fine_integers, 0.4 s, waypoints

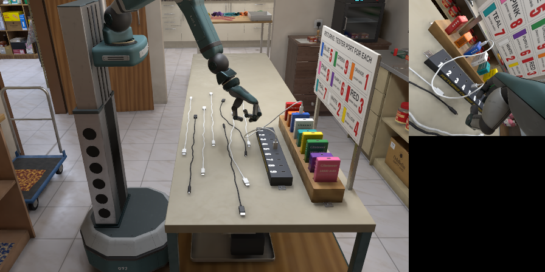R 577 -364 117, -7 -31 -95, 98 -21 -1, 9, tips 17 30 106, 18 64 107, 6 44 74. Base. Camera 452 -1497 639, -2 89 -45, 100 2 -1
57690,-36436,11675,22652,18405,-3747,939,1750,2959,10621,1773,6429,10741,617,4366,7434,0,0,0

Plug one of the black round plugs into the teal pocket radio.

58169,-37579,5830,22609,18307,-3724,913,1812,2978,10591,1782,6442,10725,611,4354,7476,0,0,0
